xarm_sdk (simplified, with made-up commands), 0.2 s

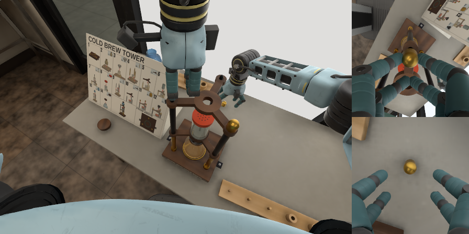R 573 -176 48, 0 0 -100, 11 -99 0, 61, tips 19 -39 131, 19 39 131, -19 39 131, -19 -38 131. L 339 21 376, 0 0 -100, 98 17 0, 15, tips 18 15 130, 19 -16 130, -19 -7 127, -19 5 127. Base. Camera 122 7 619, 52 6 -85, 11 -99 0
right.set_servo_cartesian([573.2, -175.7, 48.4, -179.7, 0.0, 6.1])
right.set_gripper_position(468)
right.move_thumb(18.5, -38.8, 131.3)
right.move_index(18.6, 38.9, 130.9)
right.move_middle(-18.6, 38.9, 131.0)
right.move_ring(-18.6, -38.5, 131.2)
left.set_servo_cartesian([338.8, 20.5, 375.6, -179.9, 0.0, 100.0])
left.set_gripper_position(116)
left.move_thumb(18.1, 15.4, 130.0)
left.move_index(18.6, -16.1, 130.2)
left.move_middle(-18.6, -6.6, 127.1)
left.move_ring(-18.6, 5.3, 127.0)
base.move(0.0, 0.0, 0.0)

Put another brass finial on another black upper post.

right.set_servo_cartesian([573.3, -175.8, 48.3, -179.8, 0.0, 6.1])
right.set_gripper_position(467)
right.move_thumb(18.5, -39.0, 131.3)
right.move_index(18.6, 39.4, 130.9)
right.move_middle(-18.6, 38.9, 131.5)
right.move_ring(-18.6, -38.6, 130.9)
left.set_servo_cartesian([339.0, 21.8, 372.2, -180.6, 0.8, 100.0])
left.set_gripper_position(5)
left.move_thumb(18.2, 3.1, 125.4)
left.move_index(18.6, 2.6, 122.4)
left.move_middle(-18.6, 0.7, 123.8)
left.move_ring(-18.6, -1.6, 122.8)
base.move(0.0, 0.1, 0.0)
